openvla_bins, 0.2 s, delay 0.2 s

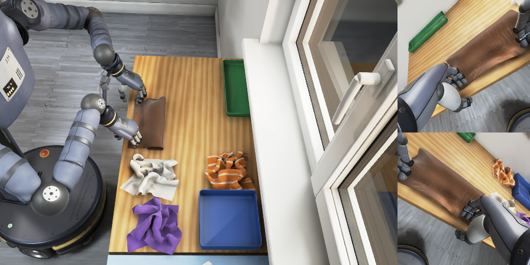R -260 20 1295, -19 54 82, 98 11 16, 33, tips 15 23 124, 21 71 125, 4 71 125, -13 72 122, -28 74 109. L -262 -125 1400, -20 63 75, -98 -11 -16, 33, tips 15 -23 124, 21 -71 125, 4 -71 125, -12 -72 122, -28 -73 109. Base. Camera 1846, 5 -59 -80

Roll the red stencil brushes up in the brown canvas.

123 128 128 128 128 128 88 128 128 128 128 128 128 128 128 128 128 128 128 128 128 128 123 128 127 128 128 128 88 128 128 128 128 128 128 128 128 128 128 128 128 128 128 128 128 128 128
